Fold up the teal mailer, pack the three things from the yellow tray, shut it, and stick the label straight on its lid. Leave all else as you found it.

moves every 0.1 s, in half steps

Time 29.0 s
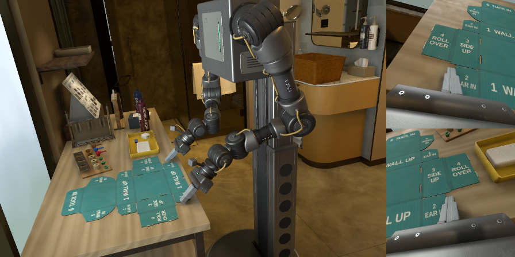C521 R454661568426566488480496598000e517601635 L476661481430567476471504596000e586597500

hold
hold
R501486494500498498500 L497486505504504499500
R500472492498496498500 L495472507504504501500
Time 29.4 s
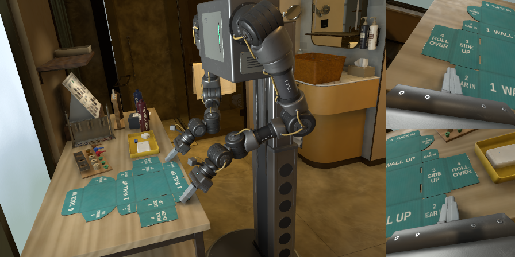C521 R454660567427567488480496598000e518602635 L476660481430567477472504596000e586597500

R501460487495494497500e490494512 L494460511504506501500
R504458483e492496508 L496458519504506501500
R505460478496494499500 L495458524504506501500
R505466478496496499500 L495466522504504501500
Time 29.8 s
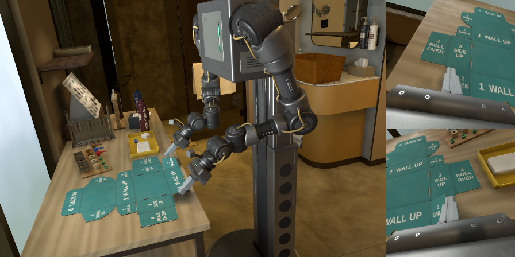C521 R454652565428567484477498597000e517601636 L475652484429567480475502597000e588596501

R501482496496496499500 L498482502
R496500519 L504500481
R493526532 L507526468
R494542528 L508544472
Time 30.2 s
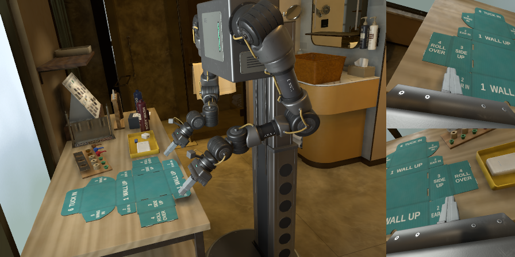C521 R454654568428567482476500597000e516599640 L476654481429567481475501597000e589596498

R496548517 L505550485
R498540502 L502540498
R502526489 L498524509
R504510483 L496510517
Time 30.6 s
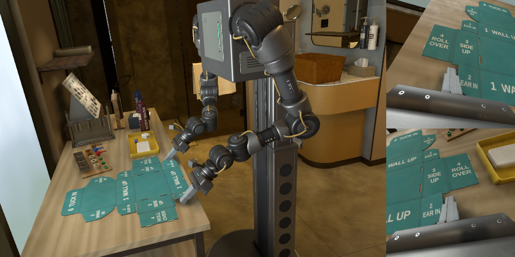C521 R454661568428567482476500597000e515599641 L476661481428567481475501597000e588597495

R505500485
hold
R502500498
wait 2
R501484494498496498500 L500484508505504503500
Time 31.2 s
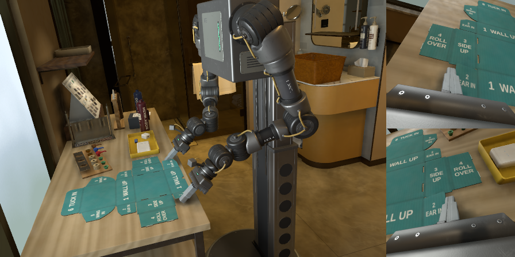C521 R454661567428567482476500597000e515600639 L475661482428567481475501597000e587597496

R503470487494492499500 L497468515509508504500
R505456476489488498500e482490522 L493458526511512504500
R508456463489488498500e484494512 L490456537511512502500
R513460446493492497500e496508482 L485462552509510502500
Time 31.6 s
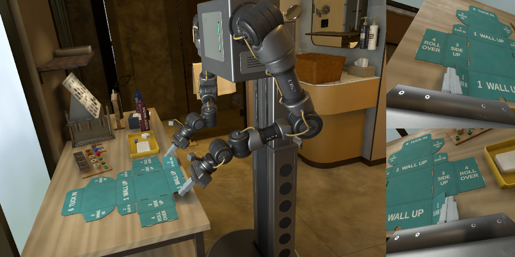C521 R455654563430567475470505595000e513598643 L475654486426567490481494598000e590597494

R516472433 L482472567
R518494424 L480494574500500500500e480498556
R518516426502500500500 L482514574e472502541
R515538439 L485536561498498498500e472508521
